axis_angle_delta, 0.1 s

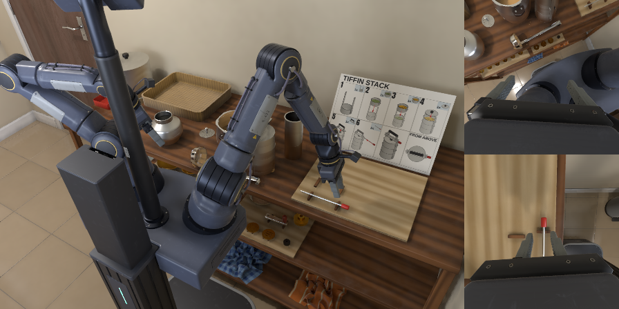R 398 -433 88, 2 -30 -95, -100 -7 0, 36. L 145 105 324, 32 -19 -93, -51 -86 0, 110. Base. Camera -536 -653 1012, 64 44 -63, 52 -85 -7

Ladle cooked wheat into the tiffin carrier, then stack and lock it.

right position: -0.4 -1.7 -1.4; rotation: 0.03 -0.11 -0.99 4.2
left position: 0.0 0.0 0.0
base: 0.0 0.0 0.0
